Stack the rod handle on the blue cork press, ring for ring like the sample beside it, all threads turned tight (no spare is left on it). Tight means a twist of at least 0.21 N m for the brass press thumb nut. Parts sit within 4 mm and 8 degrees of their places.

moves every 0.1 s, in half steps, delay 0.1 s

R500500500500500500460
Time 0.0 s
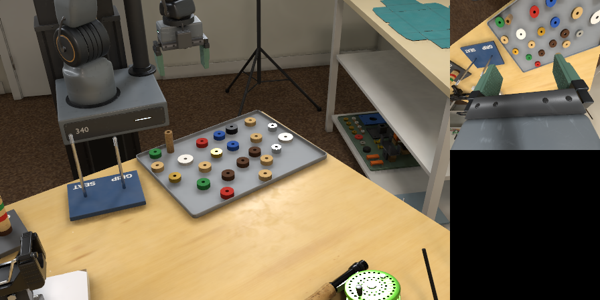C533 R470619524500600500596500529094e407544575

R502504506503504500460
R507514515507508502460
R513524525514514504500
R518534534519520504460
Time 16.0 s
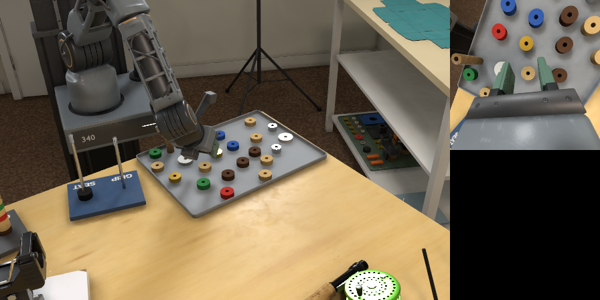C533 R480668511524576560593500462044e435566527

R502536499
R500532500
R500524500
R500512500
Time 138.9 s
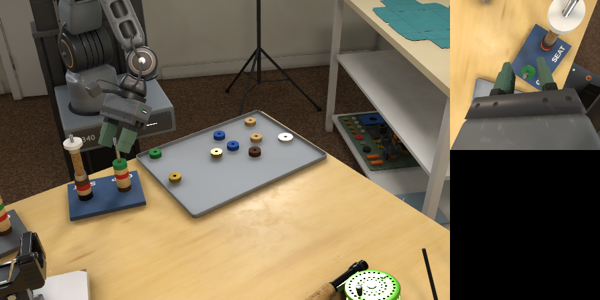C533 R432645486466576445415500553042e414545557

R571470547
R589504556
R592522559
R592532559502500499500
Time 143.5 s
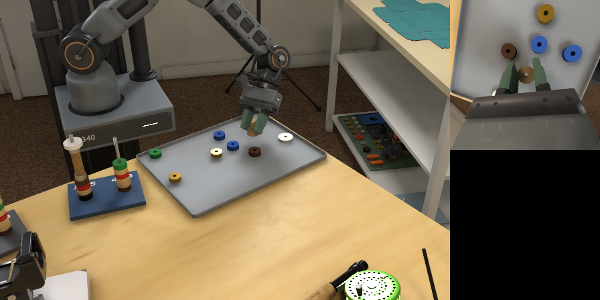C533 R508669535466576445415500553029e463573568

R425442451
R423446450
R423444450
R422444451
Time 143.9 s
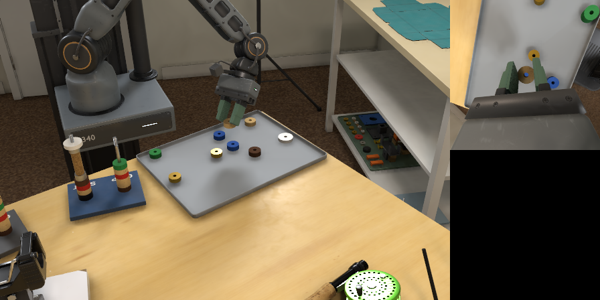C533 R492656525466577445415500553029e449559564

R422444451
R422446451
R423446450
R421450449
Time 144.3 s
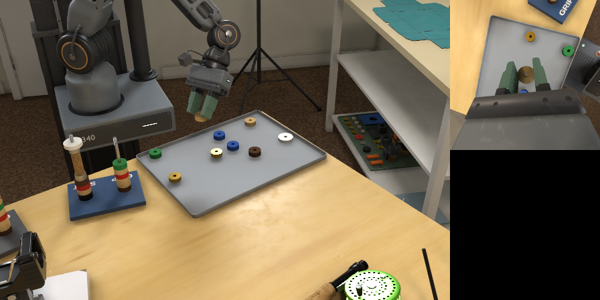C533 R476644514466577445415500553029e432550562

R419456448
R415466446
R413476443
R411486441
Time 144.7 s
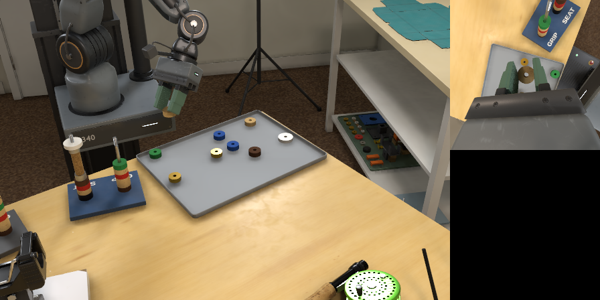C533 R458635503466577445415500553029e416545564

R411494441
R414500444
R422506448
R446516464
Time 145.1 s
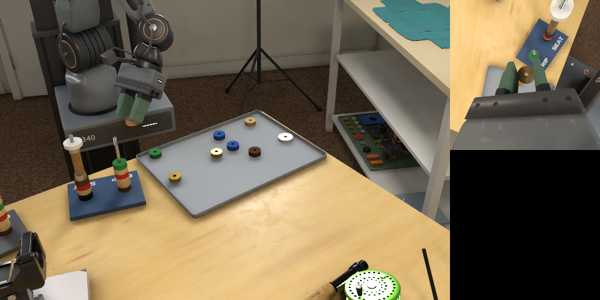C533 R439633491466577446415500553029e408543566

R472522479
R489516491
hold
hold
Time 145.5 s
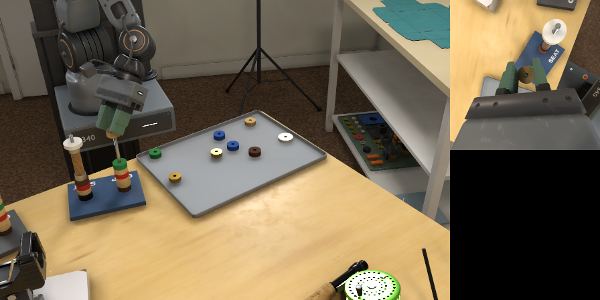C533 R431637486466576445415500553029e408543564

hold
hold
R501504502
R501508502
R500510500
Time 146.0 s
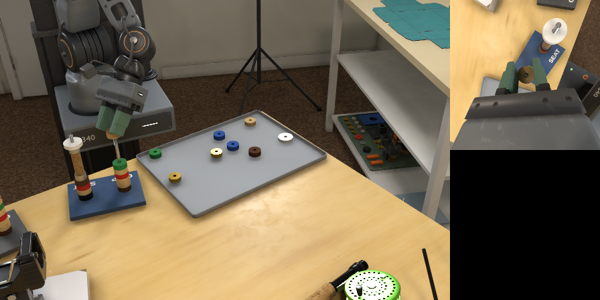C533 R431638486466576445415500553029e408543564

R500508500
R500510500
R500510500
hold
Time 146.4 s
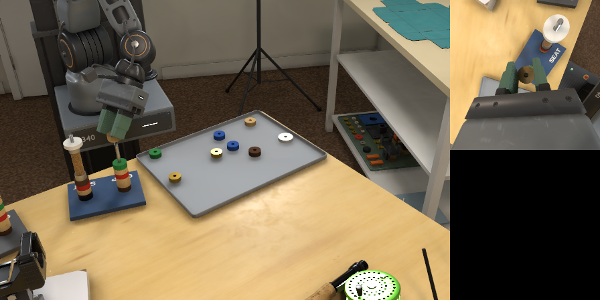C533 R431640486466576445415500553029e409544562

hold
hold
R500520500
R500542500
R500556497
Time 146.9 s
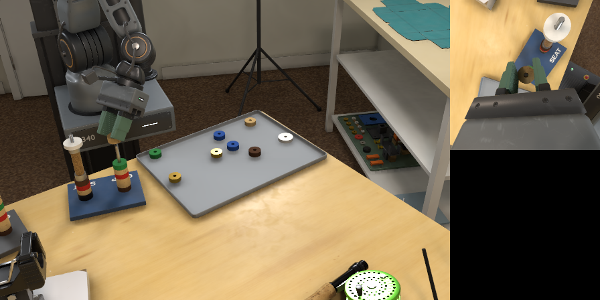C533 R431642486466576445415500553029e410544561

R502556499
R500546500
R500530500500500500513
R500514500
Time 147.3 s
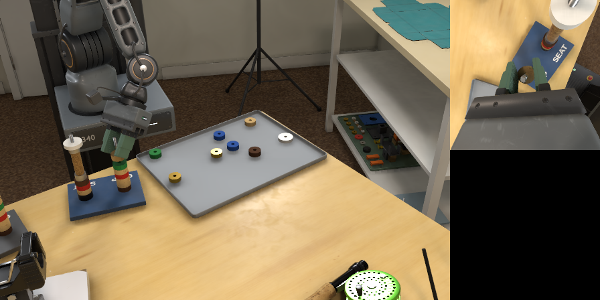C533 R431653486466576445415500553029e416547553

R500504500
hold
hold
R500500500
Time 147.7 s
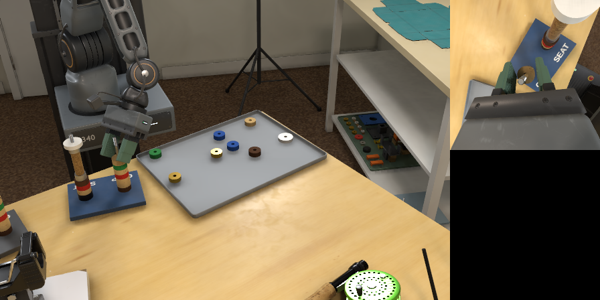C533 R431655486466576445415500553042e418547552

hold
hold
R500476500
R501450502
R508426509
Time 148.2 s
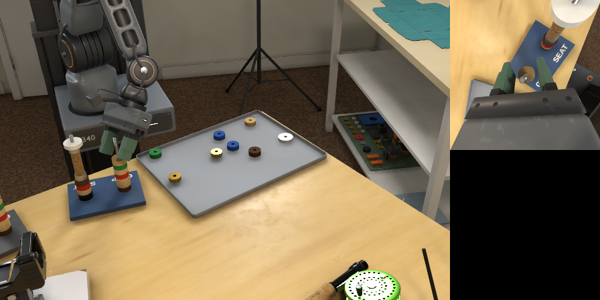C533 R431652486466576445415500553042e417547553

R520418520
R543444542
R566484562
R578512570
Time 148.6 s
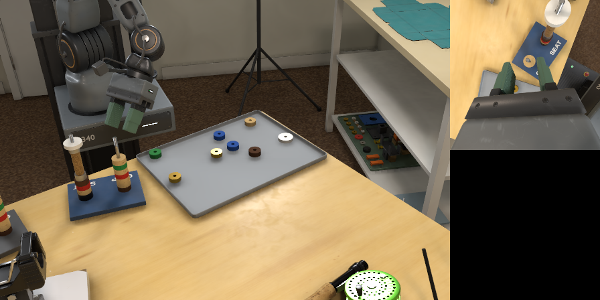C533 R438638492466576445415500553042e409543564

R578524573
R576530572
R579530572
R578528573
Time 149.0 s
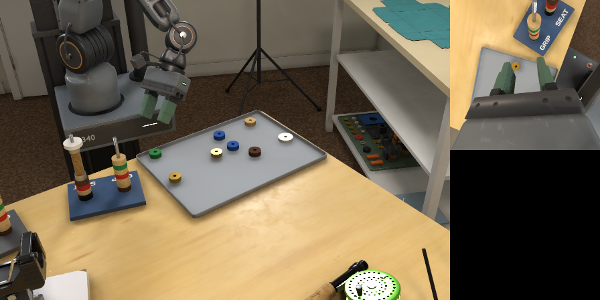C533 R454643508465576445415500553042e416545564

R578528573
R578530573
R580530573
R580528573
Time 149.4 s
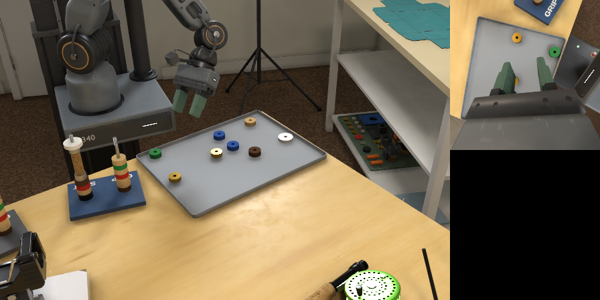C533 R471648524465576445415500553042e429548565

R578528573
R578530573
R578530573
R578530573
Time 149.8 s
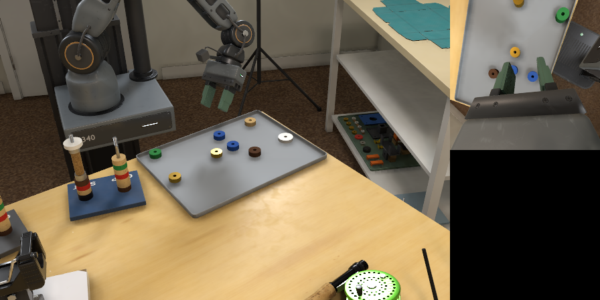C533 R488654540465576445415500553042e443555570

R578530573
R575532570
R567536561
R544540539
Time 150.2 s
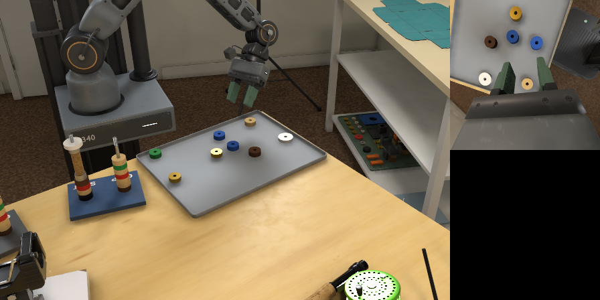C533 R505660555465576445415500553042e456565577

R521542519
R507528505
hold
hold
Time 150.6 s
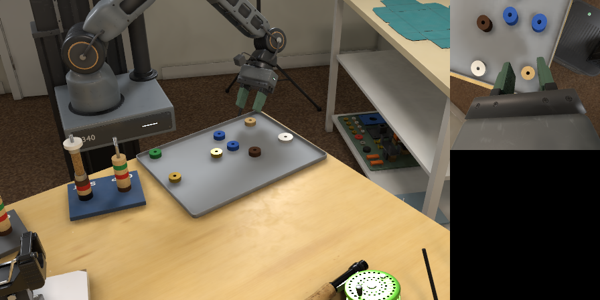C533 R509667559465576445415500553042e462573580

hold
R500524500
R500544500
R500548500
R500538500
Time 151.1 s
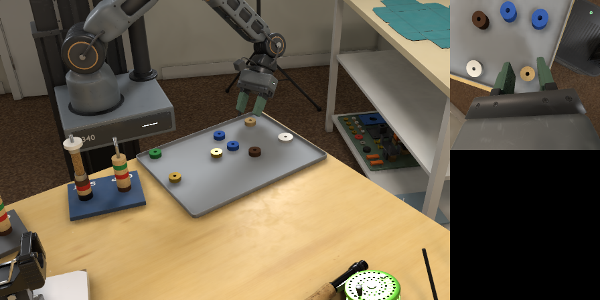C533 R509671559465576445415500553042e464575580

R500522500
R500508500
hold
R500500500500500500494
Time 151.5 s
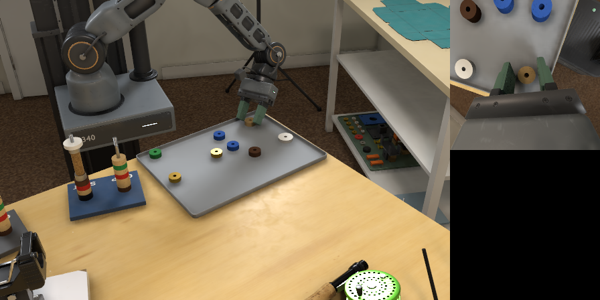C533 R509677559465576445415500553042e466578580

R500500500
hold
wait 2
R500500500500500500494
hold
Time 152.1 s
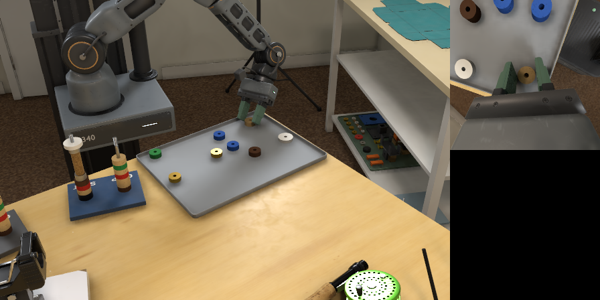C533 R509677559465576445415500553036e466578580

R500500500500500500494
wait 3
R499500498500500500494
hold
hold
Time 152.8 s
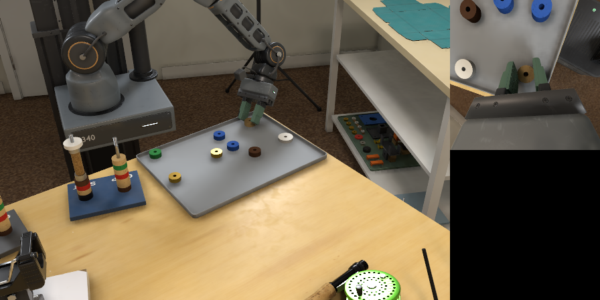C533 R509677559465576445415500553029e466578580

hold
R497478497
R489458491
R468444472
R450442453
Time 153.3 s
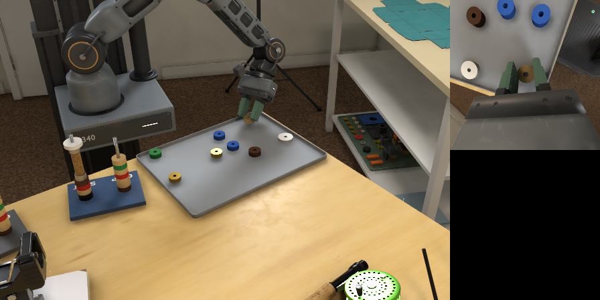C533 R508672558466576445415500553029e464575579

R440444441
R434448438
R432450435
R430448436
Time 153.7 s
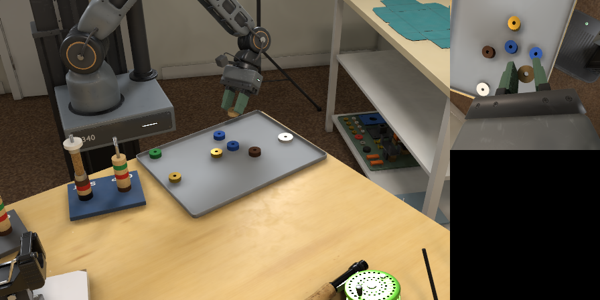C533 R494659545466576445415500553029e449559572

R432448435
R432450435
R432450435
R433450436
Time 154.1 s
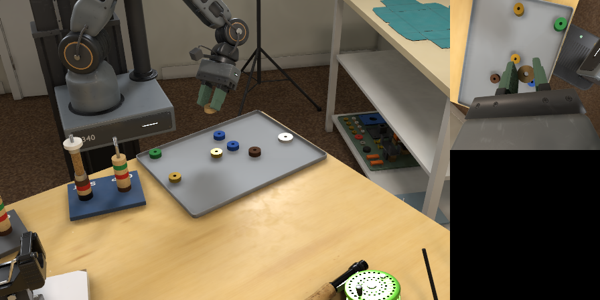C533 R481649533466576445415500553029e437552568

R433450436
R432452435
R428458433
R428466430
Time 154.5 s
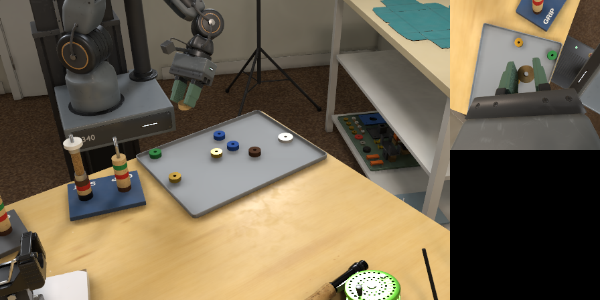C533 R466639519466577445415500553029e421545566

R427476429
R425484427
R422492427
R422500427
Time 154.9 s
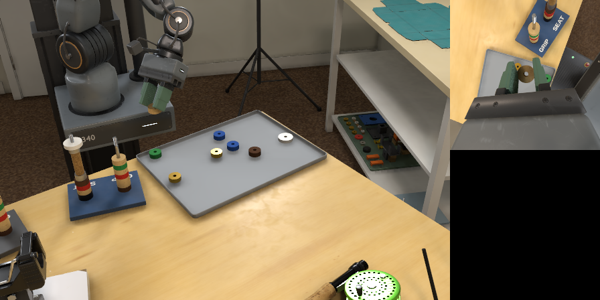C533 R450633504466577446415500553029e410543567

R427504429
R435504435
R454514455
R475522474
